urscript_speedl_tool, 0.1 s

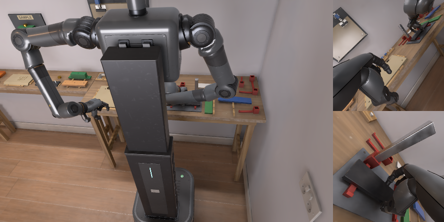R 44 936 1076, 34 94 -5, 30 -5 95, 25, tips 15 18 123, 26 76 124, 6 45 64, -14 43 56. L -416 829 891, 11 95 29, -51 30 -81, 32, tips 17 -13 123, 26 -79 125, 6 -44 75, -13 -40 67. Base. Camera 1772, -5 68 73, 100 7 0

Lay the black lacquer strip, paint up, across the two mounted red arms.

speedl(in_tool([0.003, 0.000, 0.010, 0.00, 0.00, 0.00]), a=5) # right
rq_move(228) # right
set_thumb([-0.009, -0.027, 0.011]) # right
set_index([0.005, 0.022, 0.015]) # right
set_middle([0.000, 0.000, 0.000]) # right
set_ring([0.000, 0.000, 0.000]) # right
speedl(in_tool([0.000, 0.000, 0.000, 0.00, 0.00, 0.00]), a=5) # left
rq_move(171) # left
set_thumb([0.000, 0.000, 0.000]) # left
set_index([0.000, 0.000, 0.000]) # left
set_middle([0.000, 0.000, 0.000]) # left
set_ring([0.000, 0.000, 0.000]) # left
set_base([0.000, 0.000, 0.00])
